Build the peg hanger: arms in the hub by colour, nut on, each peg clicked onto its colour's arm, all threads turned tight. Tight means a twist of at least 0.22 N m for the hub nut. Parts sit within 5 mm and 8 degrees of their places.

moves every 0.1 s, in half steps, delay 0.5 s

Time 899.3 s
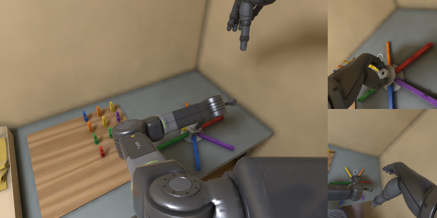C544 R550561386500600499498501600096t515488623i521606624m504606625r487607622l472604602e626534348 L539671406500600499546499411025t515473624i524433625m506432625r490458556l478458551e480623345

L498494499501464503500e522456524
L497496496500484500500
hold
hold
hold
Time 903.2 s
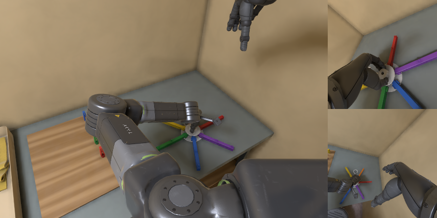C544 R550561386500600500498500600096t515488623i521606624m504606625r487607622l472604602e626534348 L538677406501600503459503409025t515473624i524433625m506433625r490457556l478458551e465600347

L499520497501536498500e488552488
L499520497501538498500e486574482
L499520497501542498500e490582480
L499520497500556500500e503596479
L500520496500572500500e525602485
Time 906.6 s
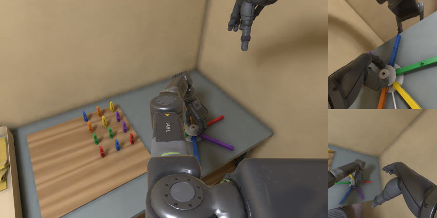C544 R551561386500600499498501600096t515488623i521606624m504606625r487607622l472604602e626535348 L539677406502600499431502572043t514480624i523421626m507423625r490459564l479461558e505608357

L501498494500388500500t501495499
L502496496501390498500t500498500e391488455
L504496497501400498500t500499500e420452473
L506496501501414498500e454418498
L504496500501434498500e480412510
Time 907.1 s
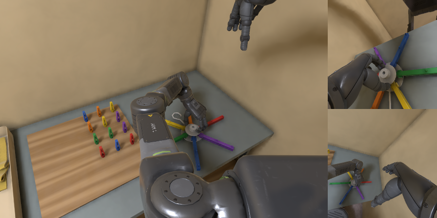C544 R550561387500600499498501600096t515488623i521606624m504606625r487607622l472604602e626534348 L539677407502600500417502556050t514490625i523424626m507425625r490459566l478461560e488609355

L504498497501452498500
L502498496500462500500e510434516
L502498496500466500500e526432524
L501496498500466500500
L502498496498466499500
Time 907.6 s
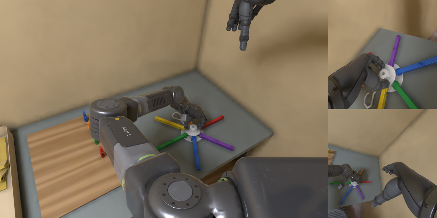C544 R550561386501600499498501600096t515488623i521606624m504606625r487607622l472604602e626534348 L538677406501600502405502469042t515482624i523424626m507425625r490459566l478461560e466602347

L504496497498466499500
L504500497497456501500
L501500498499438502500
L500498500502422501500e489568486
L501496503503408499500
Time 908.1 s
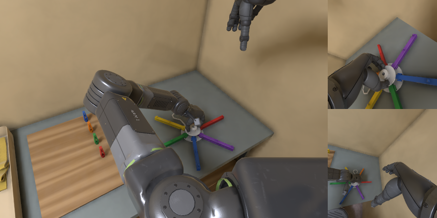C544 R550561386501600499498501600096t515488623i521606624m504606625r487607622l472604602e626535347 L538677406501600503421502439042t515482624i523424626m507425625r490459566l478461560e468584351

L504496502501392498500e541550513
L504498500500380500500
L504498500500374500500e588538533
L505498498499372502500
L503498499499374502500
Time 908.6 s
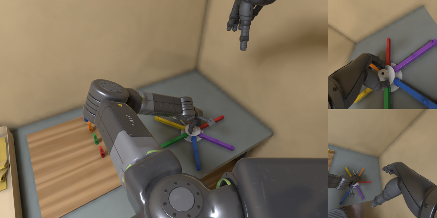C544 R550561386501600499498501600096t515488623i521606624m504606625r487607622l472604602e626535347 L538677406500600501453501412042t515482624i523424626m507425625r490459566l478461560e466593349

L504498497498374499500e609540517
L502500496498374499500
L502500496498374499500e610524506
L502500496498374499500
L502498496500388500500t500495500i500505500m500505500e599502501
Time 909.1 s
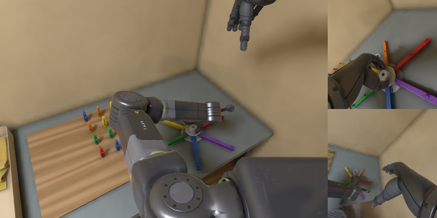C544 R550561387500600499498501600096t515488623i521606624m504606625r487607622l472604602e626535348 L538677407500600502546501411042t515482624i523424626m507425625r490459566l478461560e481604354

L502498496500412500500
L499498497500442500500t500495500i500506500m500505500e555486502
L498502499500470500500t500496500i500506500
L498508499t500496500i500503500m499500500
L497516496t500496500i501500500m500499500
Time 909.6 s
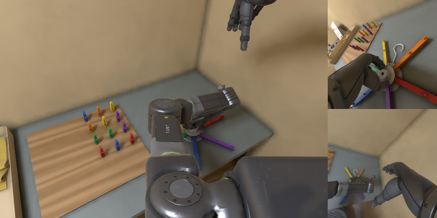C544 R550561386500600499498501600096t515488623i521606624m504606625r487607622l472604602e626534348 L539677407500600500600500496042t515482624i523424626m507425625r490459566l478461560e506612356

L498518495500510500500t500498499i500502499m500502499
L496520494500524500500t500494498i500505499m500505499r500500498l501500498
L495520496500552500500t500489497i499507498m500506498r500500497
L496520498498584499500t500489498l501500497
L498520499497610501500r500500497e411494502
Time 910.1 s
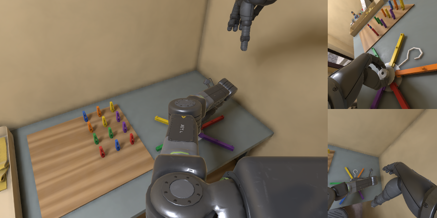C544 R550561386500600499498501600096t515488623i521606624m504606625r487607622l472604602e626534348 L539677407500600500591500540029t515475624i523432626m506430625r490459566l478461560e518610356

L497518496497624501500r500500497l501500497e402482502
L497518496497630501500e394482494
L495518496496630503500r500500497l500500498e396484486
L497518496498628504500l500500498e400478481
L497518496500628504500e402470478
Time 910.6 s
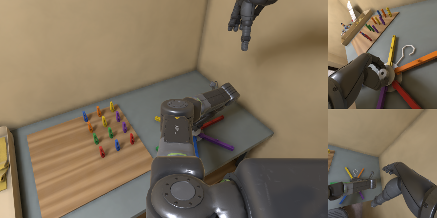C544 R551561386500600499498501600096t515488623i521606624m504606625r487607622l472604602e626535348 L539678406500600501599500511026t515474623i523433625m506433624r490460563l479461558e510611356

L497518496501630503500r500499498l500499498e406468473
L495518496501630503500r500499498e416466471
L495520496501626503500e434462475
L495520496501618503500i500504500r500499498l500499499e461454488
L497520496501604503500e493442506
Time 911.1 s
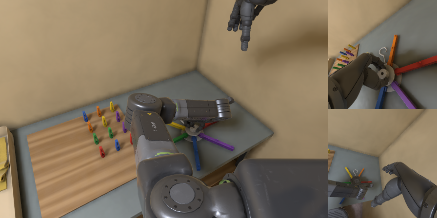C544 R550561386500600500498501600096t515488623i521606624m504606625r487607622l472604602e626534348 L539678406501600500561500421025t515474624i523434624m506433624r490460559l479461554e486605355

L497518496502576501500
L497520496502550501500m500504499r499498499l500499499
L497520496502534501500
L497520496501530503500e529474514
L496520498501530503500e516494508
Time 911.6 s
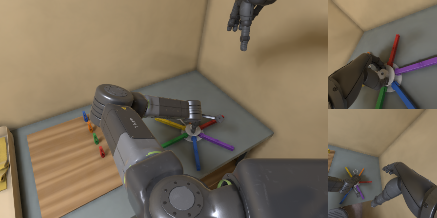C544 R550561386500600500498500600096t515488623i521606624m504606625r487607622l472604602e626534348 L539678406500600499464499407025t516474624i523434624m506433624r490459557l478459552e468594350

L496520498502530501500e498518499
L496520498502528501500e478552490
L497518496502528501500e472564484
L497518496500532500500e470578479
L496520498500548500500e478596476
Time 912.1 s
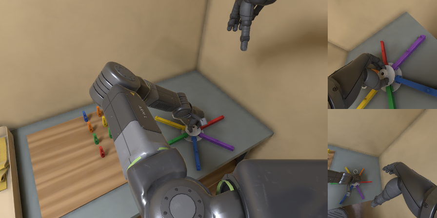C544 R550561386501600499498501600096t515488623i521606624m504606625r487607622l472604602e626535348 L539678406500600500428500430025t517474624i524435625m506434624r490457555l478458551e473581354

L496518498502566501500e495608478
L495518497502576501500e518602486
L495520497502590501500e551580504
L497520496500606500500e590552525
L497520496500610500500e615528537
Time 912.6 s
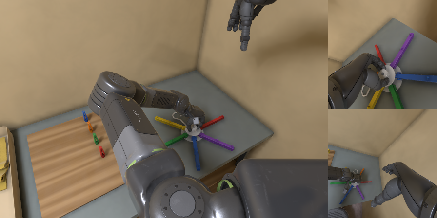C544 R550561386500600499498501600096t515488623i521606624m504606625r487607622l472604602e626535348 L539678406500600500414500449025t518475624i524436625m506434624r490457555l478458551e469589351

L499520497500602500500e628510534
L499518497502576501500e605508526
L499518497502544501500e568508510
hold
L497518496
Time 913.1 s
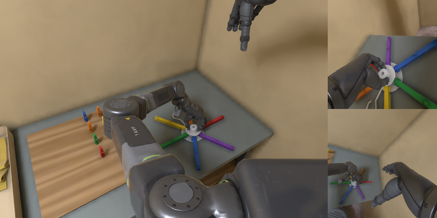C544 R550561386501600500498500600096t515488623i521606624m504606625r487607622l472604602e626535348 L539678406500600500401500511025t518474624i524434625m506434624r490457555l478458551e477607351

hold
hold
Lm500503499
Lt499496500i500502500m500502500
Lt500501500i500499500m500499500
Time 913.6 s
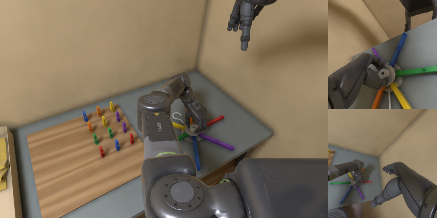C544 R550561386500600499498501600096t515488623i521606624m504606625r487607622l472604602e626535348 L539678406500600500420500560025t518474624i524434625m506434624r490457555l478458551e496607357

hold
Lt500502500i500498500m500498500
Lt500503500i500497500m500498500
Lt500505501i500495501m500496500
Lt498509501i500490501m500493501r500501502l500501501
Lt497511501i499488501m500491501r500502506l501502505
Lt496512501i499487501m500492501r500502504l500502504
Lt495513501i500488501m500493501r500502507l501502506
Lt495512501m500494501
Lt495511501i500492501r500501505l501501504
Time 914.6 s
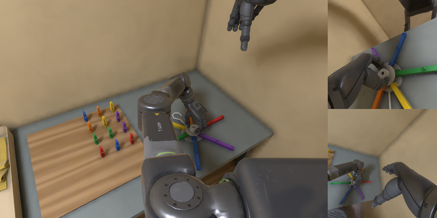C544 R550561386500600499498501600096t515488623i521606624m504606625r487607622l472604602e626535348 L539678406500600500420500560026t518474623i524433624m506431624r490457555l478458551e496607357

L499512497t498505501i500497501m500499501
L499502497t500497500i500500501m500501500
L501494498500498500500t502488499i500504500m500504500r500499498l500499499
L501490498502494501500t502484498i500505499m500506499r500500497l501500497
L501490498502470501500i500506499l501499497
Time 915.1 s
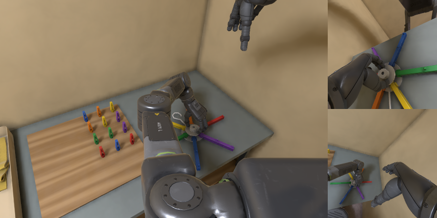C544 R550561386500600499498501600096t515488623i521606624m504606625r487607622l472604602e626535348 L539678406500600500420500560043t516481624i523423625m506423624r490460563l478461557e496607357

L499494497502438501500t500506501i500500501m500500501r500500502l500500502
L500496496500408500500t499511501m500498501r500500502l500500502e388494466
L499496497501392498500r500500502
L501496498503394499500t500504500m500499500r500500501l500500501e405468466
L501498498503408499500
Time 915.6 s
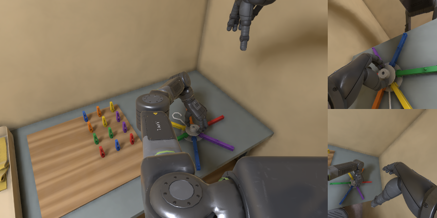C544 R550561387500600499498501600096t515488623i521606624m504606625r487607622l472604602e626535348 L539678407500600500419500559035t515476623i523425625m506425625r490460564l479461558e494607357

L504496497501426498500
L503498499501434498500t500499500e479452499
L504498497500440500500
L504498497500444500500e507438514
L502498496498448499500
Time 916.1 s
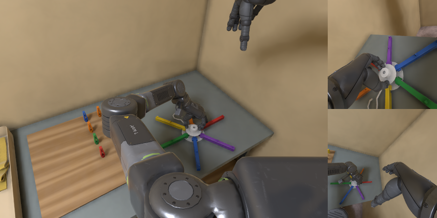C544 R550561386500600499498501600096t515488623i521606624m504606625r487607622l472604602e626534348 L538677407499600500400499492042t515483624i523425626m506425625r490460565l479461559e471604349

L502498496499450497500
L501498498500450500500
L503498499500440500500e500532496
L502498501502422501500
L502496501502404501500
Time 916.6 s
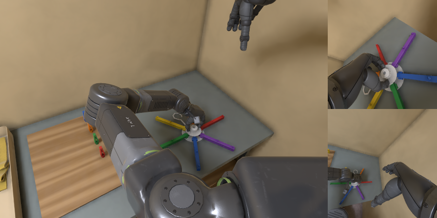C544 R550561387500600499498501600096t515488623i521606624m504606625r487607622l472604602e626534348 L539677407499600500419499441042t515482624i523425626m506425625r490460566l478461560e466592349

L503496499502390501500e546548515
L504496500500378500500
L504498500502374501500e590542530
L503500499500372500500
L501498498500374500500e606536524
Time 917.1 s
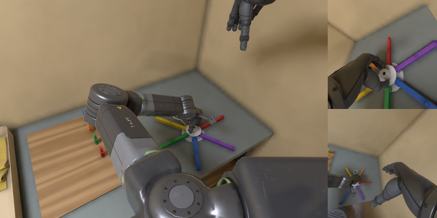C544 R550561386501600499498501600096t515488623i521606624m504606625r487607622l472604602e626534348 L539677406500600499456499410042t515482624i523425626m506425625r490460566l478461560e466595349

L502500496499372502500
L502498496499372502500
L503500495497372501500e615526504
L502500496498378499500
L503500495500388500500t500498500i500505499m500503500e602490504
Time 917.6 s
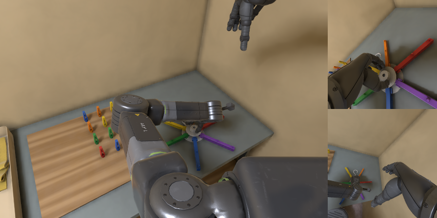C544 R550561386500600499498501600096t515488623i521606624m504606625r487607622l472604602e626534348 L539677407501600501549500413042t515482624i523425626m506425625r490460566l478461560e482606353

L500498496500418500500t500492500i500507499m500505500
L499496497500450500500t500491500
L497504496500478500500t500496500i500504500m500505500
L497510496t500497500i500503500m500505500
L497516496t500501500i500499500m500501500
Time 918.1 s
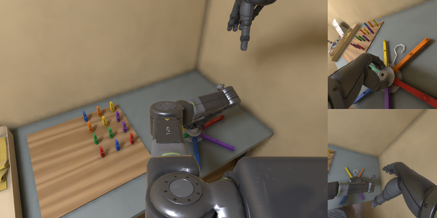C544 R550561386500600499498501600096t515488623i521606624m504606625r487607622l472604602e626534348 L539677407500600500600500499042t515482624i523425626m506425625r490460566l478461560e507613355

L497518496500508500500t501495499i500501500m500501499r500500499l501500499
L497518496500532500500t501491498i500502499m500502499r500500497l501500497
L497518496498560499500t501490498i500504499m500504499
L496518498498592499500t500490498r500500497l501500497e420502504
L496518498497612501500r500500497l501499497e406492502
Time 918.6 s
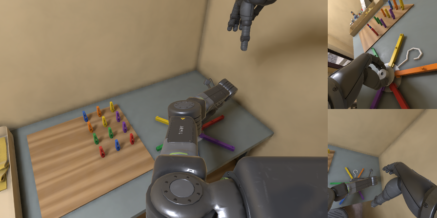C544 R550561386500600499498501600096t515488623i521606624m504606625r487607622l472604602e626534348 L539678407500600500592500540028t515475624i523433625m506431625r490460566l478461560e518612355

L495518497499624502500e398482500
L495518497499628502500r500500497l500500498e394478494
L493518497498628504500r500499497l500500498e394472490
L493518497498628504500e398472482
L493518497498628504500e400468477
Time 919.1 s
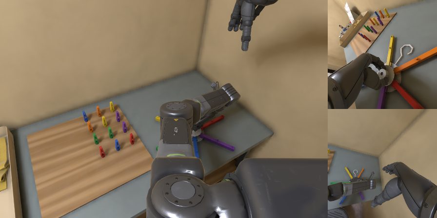C544 R551561386500600499498501600096t515488623i521606624m504606625r487607622l472604602e626535348 L539678407500600501600500507026t516473624i523434624m506431624r490460563l479461557e510612356

L491518496500628504500r500499498l500499498e406464473
L491518496500628504500e416464471
L493518497501624503500e436462476
L492518498501602503500r499499499l500499499e462462486
L492518498501578503500e486464498
